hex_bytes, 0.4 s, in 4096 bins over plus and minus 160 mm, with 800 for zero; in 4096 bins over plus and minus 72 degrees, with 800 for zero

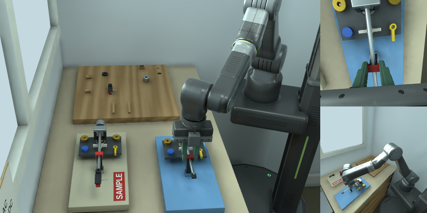R 120 787 920, 0 100 0, 100 0 7, 22. Base. Camera 888, 2 55 83, 100 -4 0

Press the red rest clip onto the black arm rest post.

80280881E800800800FFF800800800
